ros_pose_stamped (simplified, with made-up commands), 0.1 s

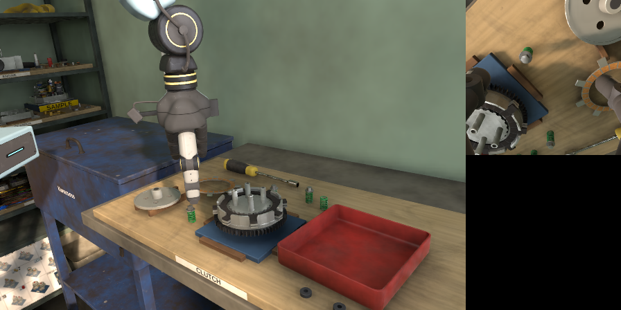R 584 68 104, -1 0 -100, -20 98 0, 117, tips 0 -71 176, 30 123 159, 0 70 179, -30 122 160. Camera 723 -590 371, -7 94 -32, 100 5 -7
pose: {position: {x: 0.5845, y: 0.0677, z: 0.1043}, orientation: {x: 0.099, y: -0.995, z: 0.000, w: 0.004}}
gripper: {position: 0.1175}
thumb: {thumb_x: 0.0000, thumb_y: -0.0711, thumb_z: 0.1765}
index: {index_x: 0.0303, index_y: 0.1227, index_z: 0.1589}
middle: {middle_x: 0.0000, middle_y: 0.0697, middle_z: 0.1786}
ring: {ring_x: -0.0303, ring_y: 0.1217, ring_z: 0.1597}

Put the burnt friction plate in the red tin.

pose: {position: {x: 0.6099, y: 0.0525, z: 0.1076}, orientation: {x: 0.003, y: -1.000, z: 0.000, w: -0.001}}
gripper: {position: 0.1382}
thumb: {thumb_x: 0.0000, thumb_y: -0.0831, thumb_z: 0.1765}
index: {index_x: 0.0303, index_y: 0.1248, index_z: 0.1573}
middle: {middle_x: 0.0000, middle_y: 0.0812, middle_z: 0.1786}
ring: {ring_x: -0.0303, ring_y: 0.1259, ring_z: 0.1556}
